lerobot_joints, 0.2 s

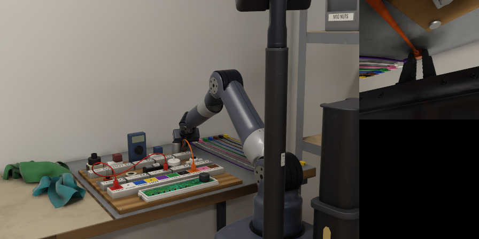R joints 10 56 63 -47 18 -123, 769 -179 17, 68 -35 -64, 46 89 -1, 13. Torso joints 424. Base. Camera -724 911 547, 79 -57 -22, -59 -81 -3
{"j1.pos": 10.2, "j2.pos": 55.6, "j3.pos": 62.8, "j4.pos": -47.2, "j5.pos": 18.2, "j6.pos": -123.4, "grip.pos": 12, "t1.pos": 424.2, "forward.pos": 0.0, "left.pos": 0.0, "turn_left.pos": 0.0}

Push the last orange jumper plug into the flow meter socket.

{"j1.pos": 10.2, "j2.pos": 54.2, "j3.pos": 62.4, "j4.pos": -42.7, "j5.pos": 19.4, "j6.pos": -128.0, "grip.pos": 0, "t1.pos": 424.3, "forward.pos": 0.0, "left.pos": 0.0, "turn_left.pos": 0.0}
